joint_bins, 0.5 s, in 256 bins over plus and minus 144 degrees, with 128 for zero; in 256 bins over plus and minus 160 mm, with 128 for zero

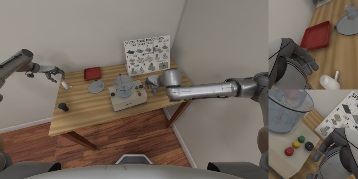R joints 58 57 -82 131 28 -63 72, 542 -101 154, 0 0 -100, 88 48 0, 15, tips 16 29 122, 18 73 124, 7 47 80, -11 44 71. L joints 50 64 -50 47 116 -59 -64, 689 588 103, 1 -1 -100, -75 67 -1, 39, tips 14 -23 134, 25 -78 135, 7 -78 135, -11 -43 71. Torso joints 834. Base. Head 0 52. Camera 132 2 685, 62 0 -79, 0 -100 0

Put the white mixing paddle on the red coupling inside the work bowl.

128 128 128 128 128 128 128 36 128 128 128 128 128 128 128 128 128 128 128 128 127 124 128 124 128 129 125 95 128 128 128 128 128 128 128 128 128 128 128 128 130 128 128 128 128 128
